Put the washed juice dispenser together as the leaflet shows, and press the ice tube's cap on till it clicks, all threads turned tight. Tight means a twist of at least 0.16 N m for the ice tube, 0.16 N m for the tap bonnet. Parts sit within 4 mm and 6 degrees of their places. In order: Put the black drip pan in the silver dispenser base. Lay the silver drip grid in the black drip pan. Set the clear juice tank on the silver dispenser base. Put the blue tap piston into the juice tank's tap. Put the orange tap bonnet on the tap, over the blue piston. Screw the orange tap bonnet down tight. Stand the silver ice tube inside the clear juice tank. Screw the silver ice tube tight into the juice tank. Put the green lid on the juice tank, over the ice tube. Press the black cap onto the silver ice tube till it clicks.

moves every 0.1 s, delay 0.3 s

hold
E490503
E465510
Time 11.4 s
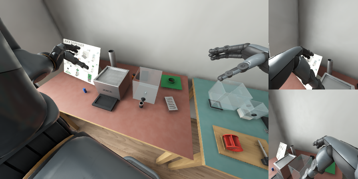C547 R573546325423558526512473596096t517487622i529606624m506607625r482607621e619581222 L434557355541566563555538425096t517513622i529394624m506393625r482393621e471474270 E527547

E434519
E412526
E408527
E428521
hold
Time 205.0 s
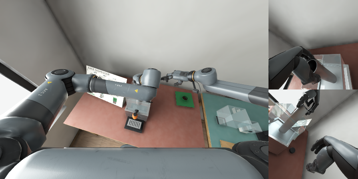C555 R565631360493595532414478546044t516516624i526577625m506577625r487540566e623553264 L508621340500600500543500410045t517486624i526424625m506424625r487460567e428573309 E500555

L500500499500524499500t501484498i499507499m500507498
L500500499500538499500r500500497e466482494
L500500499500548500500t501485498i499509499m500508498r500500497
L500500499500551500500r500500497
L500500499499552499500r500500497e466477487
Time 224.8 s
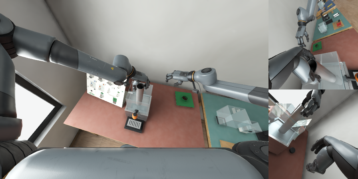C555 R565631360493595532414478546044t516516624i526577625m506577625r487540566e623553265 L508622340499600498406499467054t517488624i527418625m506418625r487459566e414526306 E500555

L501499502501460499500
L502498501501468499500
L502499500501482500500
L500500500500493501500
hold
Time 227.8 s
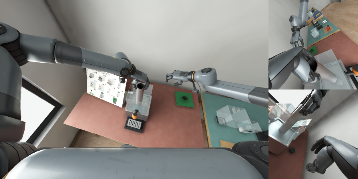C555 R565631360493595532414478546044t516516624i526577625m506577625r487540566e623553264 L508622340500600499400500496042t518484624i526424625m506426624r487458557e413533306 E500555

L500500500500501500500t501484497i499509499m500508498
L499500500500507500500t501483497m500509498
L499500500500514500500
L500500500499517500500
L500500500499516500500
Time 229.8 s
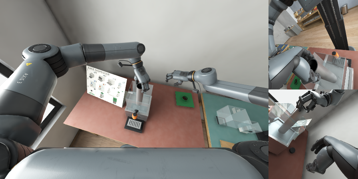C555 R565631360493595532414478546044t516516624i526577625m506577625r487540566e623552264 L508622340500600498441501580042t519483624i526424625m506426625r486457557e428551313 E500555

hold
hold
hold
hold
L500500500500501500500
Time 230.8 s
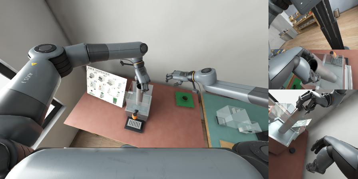C555 R565631360493595532414478546044t516516624i526577625m506577625r487540566e623553265 L509622340499600499449501586041t519483624i526424625m506426625r486457557e431551314 E500555

L499499500500503500500
hold
Lt496483497
Lt497487498i500507499m500506499
Lt499496500i500503500m500502500
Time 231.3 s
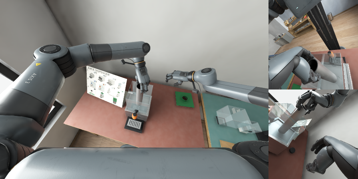C555 R565631360493595532414478546044t516516624i526577625m506577625r487540566e623553264 L508622340499600499458501591041t518483624i526424625m506427625r486457557e434552314 E500555

Lt500501500i500499500m500499500
Lt500501500i500499500
Lt500502500i500498500m500498500
Lt500502500i500498500m500498500
Lt500505500i500495500m500493500r500501502
Lt500503500i500496500r500501505
Lt499502500i500498500r500501505
Lt499500500r500501506
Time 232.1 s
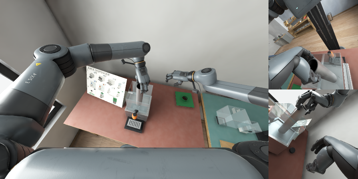C555 R565631360493595532414478546044t516516624i526577625m506577625r487540566e623553264 L508622340499600499459501591047t518486624i526421625m506424625r486457557e434552314 E500555

Lr500501505
Lr500501504
L500498499
L500491499
L500482500
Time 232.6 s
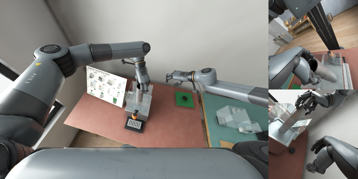C555 R565631360493595532414478546044t516516624i526577625m506577625r487540566e623553264 L508622340499600499459501591055t517489624i527418625m506418625r487459564e434552314 E500555

L499475500
L500472500
L500475500
L500481500
L500489500
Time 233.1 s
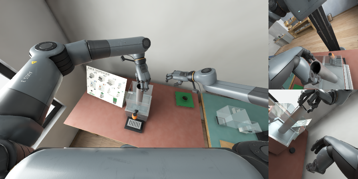C555 R565631360493595532414478546044t516516624i526577625m506577625r487540566e623553264 L508615340499600499459501591055t517489624i527418625m506418625r487460566e433549314 E500555

hold
hold
hold
R502503503499507502500t501495500i500505500m500505500 L488502504501493499500
R505507508498514505500t501490500i501511500m500511500 L475503509503486497500e466496492
R505510511498519507500t500485500i501515500m500515500 L463502512503480495500e453495486
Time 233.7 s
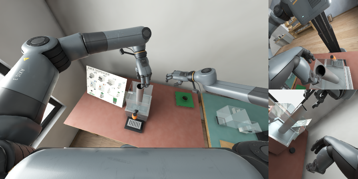C555 R565631360493595532414478546044t516516624i526577625m506577625r487540566e623553264 L508607340499600499459501591055t517489624i527418625m506418625r487460566e432545314 E500555

R505511513497524508500 L456500513503476495500e447495479
R507512514497526509500 L453500513503473495500e446494473
R508513514497526509500 L453500513503473494500e450495470
R510513514497527509500 L454500513503473494500e453495465
R509512515497527509500 L455500513503473495500e460494465
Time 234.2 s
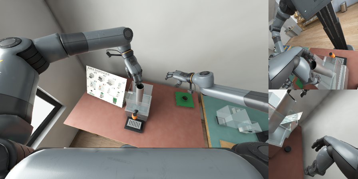C555 R568635365492595530432473568072t517503624i528592625m506591625r487540566e623557264 L494607345504600504435500576055t517489624i527418625m506417625r487460566e413543308 E500555

R509514515497527509500 L454500513503473495500e465494464
R508513515498527509500 L454500513503473494500e470493464
R508513515497527509500 L454501514503473494500e474492463
R509513515497526509500 L454501513503473495500
R509513515497526509500 L454500513503473495500
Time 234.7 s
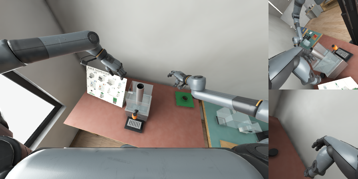C555 R573642373489595528479470593076t516500624i528593625m506593625r487540566e621566266 L469607352510599514406505533055t517489624i527418625m506417625r487460566e389540289 E500555

R509513514497527508500 L455500513504473495500
R508513515497527508500 L456500513504474495500
R508512515497527509500 L460501512503476495500
R508513515497526509500e482516516 L468501510502481496500
R508513515497526509500 L478500507502486497500
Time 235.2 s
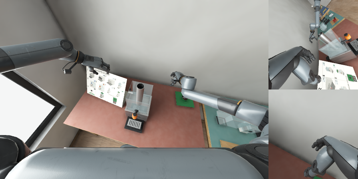C555 R577649381486595528532477592076t516500624i528593625m506593625r487540566e616577270 L443608360509596526403514482055t517489624i527418625m506417625r487460566e378536270 E500555

R509513515497526508500 L489500503
R508512513497524508500
R506508510498519506500
R504506507498513504500 L501500500500500500500
R502503504499507502500
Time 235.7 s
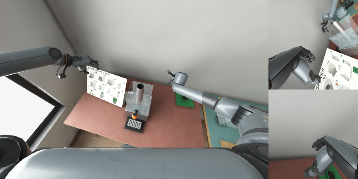C555 R581656389484594529571491569076t516500624i528593625m506593625r487540566e605587279 L428608364507595532414522454055t517489624i527418625m506417625r487460566e376534262 E500555

hold
hold
hold
hold
R500500499
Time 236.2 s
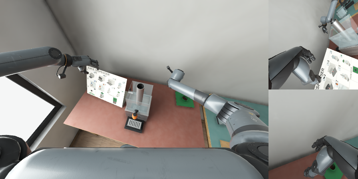C555 R584660393483594530587500548076t516500624i528593625m506593625r487540566e599590283 L428608364507595532414522453055t517489624i527418625m506417625r487460566e376534262 E500555

hold
R501499499
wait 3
B500500495
B500500482
R501500500 B500500463
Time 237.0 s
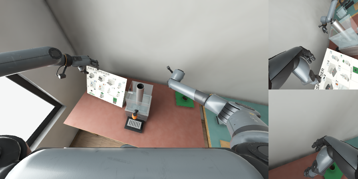C555 R584660393483594530587500549076t516500624i528593625m506593625r487540566e599590283 L428608364507595532414522453055t517489624i527418625m506417625r487460566e376534262 E500555

R503501499 L502499501 B500500446
L504499501 B500500438
B500500439
B500500448
B500500464
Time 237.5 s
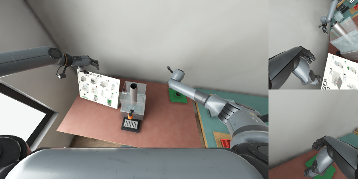C555 R584660392484594530587500549076t516500624i528593625m506593625r487540566e598590285 L428608365507594532414522453055t517489624i527418625m506417625r487460566e375535259 E500555

B500500483
R496498500 L496500499
R497499501
hold
hold
